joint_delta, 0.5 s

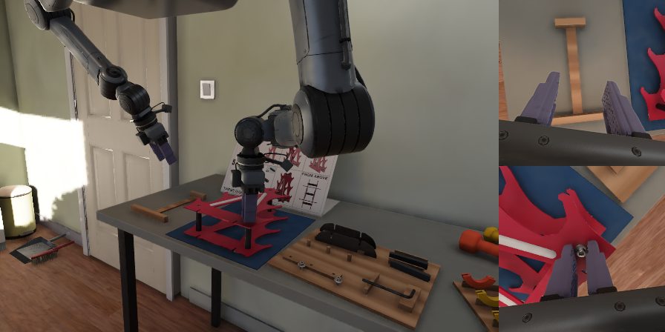R joints -9 18 -37 105 -70 -81 -25, 208 -84 96, 0 0 -100, -70 -71 0, 16. L joints 42 76 -111 126 7 -43 -104, 285 287 174, 45 -12 -89, -26 -97 0, 53. Torso joints 652. Base. Camera -415 -477 400, 82 52 -24, 54 -84 4

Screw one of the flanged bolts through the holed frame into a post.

R477495516508556489558484
